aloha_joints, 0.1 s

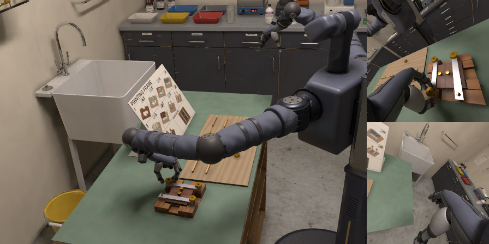R joints 96 53 -62 107 -106 97 -132, 539 -247 292, 0 0 -100, 100 0 0, 96, tips 15 -12 123, 21 106 124, 4 106 125, -13 107 122, -28 104 102. L joints 85 82 -93 68 119 -108 -130, 364 561 58, 0 0 -100, 48 88 0, 27, tips 15 -25 124, 24 -68 126, 5 -67 125, -10 -42 56, -22 -42 51. Torso joints 658. Base. Camera -607 1228 966, 68 -54 -50, -65 -75 -8
[1.486, 1.438, -1.620, 1.191, 2.086, -1.879, -2.277, 0.28, 0.015, -0.025, 0.124, 0.024, -0.068, 0.126, 0.005, -0.067, 0.125, -0.010, -0.042, 0.056, -0.022, -0.042, 0.051, 1.675, 0.934, -1.083, 1.876, -1.858, 1.697, -2.295, 1.00, 0.015, -0.012, 0.123, 0.021, 0.106, 0.124, 0.004, 0.106, 0.125, -0.013, 0.107, 0.122, -0.028, 0.104, 0.102, 0.658, 0.000, 0.000, 0.000]

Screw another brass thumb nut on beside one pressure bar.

[1.444, 1.572, -1.588, 1.271, 2.225, -1.636, -1.903, 0.34, 0.015, -0.023, 0.124, 0.023, -0.071, 0.125, 0.006, -0.071, 0.125, -0.010, -0.040, 0.062, -0.022, -0.041, 0.055, 1.675, 0.934, -1.083, 1.876, -1.858, 1.697, -2.296, 1.00, 0.015, -0.012, 0.123, 0.021, 0.106, 0.124, 0.004, 0.106, 0.125, -0.013, 0.107, 0.122, -0.028, 0.104, 0.102, 0.658, 0.000, 0.000, 0.000]
